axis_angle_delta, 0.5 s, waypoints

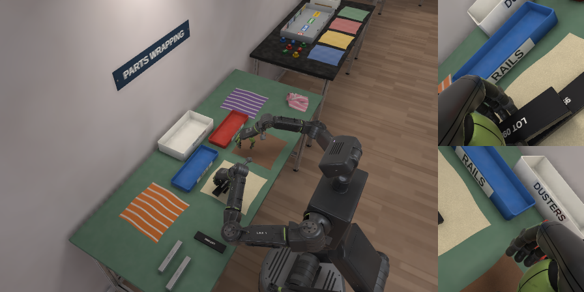R 565 -232 87, 0 1 -100, 90 43 1, 49, tips 15 15 124, 21 79 126, 4 79 125, -13 79 122, -28 81 109. L 543 34 62, -1 1 -100, -99 13 1, 35, tips 15 -21 124, 21 -70 126, 4 -71 126, -12 -71 121, -28 -67 109. Base. Camera 30 890 1407, 37 -58 -73, -85 -53 -1

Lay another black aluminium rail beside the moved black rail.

right position: 0.0 0.0 0.0; gripper: 4.9; thumb: 0.0 0.0 0.0; index: 0.0 0.0 0.0; middle: 0.0 0.0 0.0; ring: 0.0 0.1 0.0; little: 0.0 0.0 0.0
left position: 0.3 -4.2 -1.8; rotation: 0.02 -0.05 1.00 7.4; gripper: 1.9; thumb: 0.1 -2.5 -0.6; index: 0.0 1.4 -0.4; middle: 0.0 0.7 -0.3; ring: 0.0 0.4 -0.1; little: 0.0 0.0 0.0
base: 0.0 0.0 0.0
